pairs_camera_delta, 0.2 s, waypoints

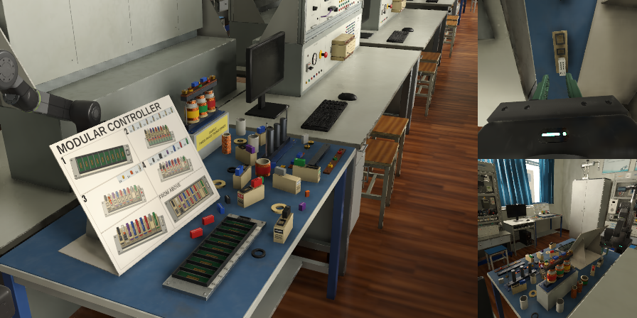R -478 54 1744, 1 90 43, 94 14 -32, 33. Base. Camera 886, -1 -91 -41

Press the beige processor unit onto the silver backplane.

position x=+17 y=+7 z=+14 rotation rx=-1.1 ry=-0.1 rz=+0.3 grip=-3 | base forward=+0 left=+0 turn_left=+0.0
